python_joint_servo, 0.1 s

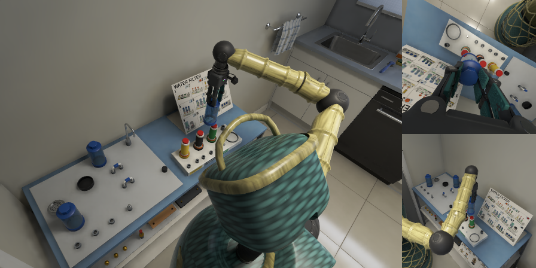R joints 115 58 84 108 107 100 -155, 673 -303 333, 0 0 -100, -43 90 0, 35. Torso joints 553. Camera -1 203 986, 56 -39 -73, -46 -88 11
arm.servo_j([2.012, 1.015, 1.462, 1.884, 1.876, 1.751, -2.698])
arm.gripper.move(0.035)
torso.move(0.553)

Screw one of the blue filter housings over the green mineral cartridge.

arm.servo_j([2.015, 1.053, 1.451, 1.895, 1.863, 1.759, -2.716])
arm.gripper.move(0.021)
